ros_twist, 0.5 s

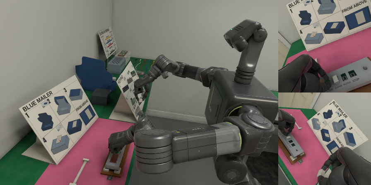R 404 -192 218, 0 0 -100, 94 34 0, 5, tips 15 33 124, 16 61 125, 7 45 63, -10 43 56, -22 42 51. L 471 53 64, 7 -21 -97, -100 -8 -6, 0, tips 16 -38 124, 16 -55 125, 6 -43 74, -10 -40 66, -21 -39 59. Base. Camera 323 771 726, 9 -89 -44, -99 -13 8

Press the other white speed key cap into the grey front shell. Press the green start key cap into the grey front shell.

right_twist: {linear: {x: -0.001, y: 0.000, z: 0.000}, angular: {x: 0.00, y: 0.00, z: 0.00}}
right_gripper: {position: 0.000}
right_thumb: {thumb_x: 0.000, thumb_y: 0.000, thumb_z: 0.000}
right_index: {index_x: 0.000, index_y: 0.000, index_z: 0.000}
right_middle: {middle_x: 0.000, middle_y: 0.000, middle_z: 0.000}
right_ring: {ring_x: 0.000, ring_y: 0.000, ring_z: 0.000}
right_little: {little_x: 0.000, little_y: 0.000, little_z: 0.000}
left_twist: {linear: {x: 0.000, y: 0.000, z: -0.007}, angular: {x: 0.00, y: 0.00, z: 0.00}}
left_gripper: {position: 0.000}
left_thumb: {thumb_x: 0.003, thumb_y: -0.018, thumb_z: -0.006}
left_index: {index_x: 0.003, index_y: 0.016, index_z: -0.005}
left_middle: {middle_x: 0.002, middle_y: 0.000, middle_z: -0.011}
left_ring: {ring_x: 0.000, ring_y: 0.000, ring_z: -0.012}
left_little: {little_x: 0.001, little_y: 0.000, little_z: -0.006}
cmd_vel: {linear: {x: 0.000, y: 0.000}, angular: {z: 0.000}}
